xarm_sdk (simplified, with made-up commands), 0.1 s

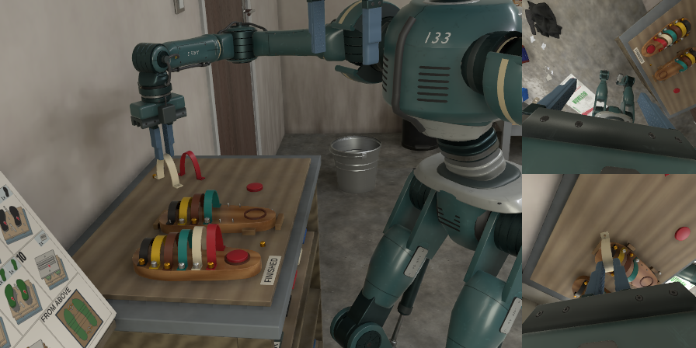R 503 -361 172, 0 -1 -100, -98 -20 1, 16. L 390 146 443, 0 0 -100, 0 -100 0, 110. Base. Camera 897 823 605, -43 -82 -38, -87 49 -7
right.set_servo_cartesian([503.0, -360.6, 171.6, 179.7, -0.7, -78.7])
right.set_gripper_position(127)
left.set_servo_cartesian([390.2, 146.4, 443.5, 180.0, 0.0, 0.0])
left.set_gripper_position(850)
base.move(0.0, 0.0, 0.0)

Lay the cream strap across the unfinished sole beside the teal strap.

right.set_servo_cartesian([488.0, -343.4, 180.2, 179.7, -0.7, -87.9])
right.set_gripper_position(89)
left.set_servo_cartesian([390.4, 146.5, 443.3, 180.0, 0.0, 0.0])
base.move(0.1, 0.1, 0.0)
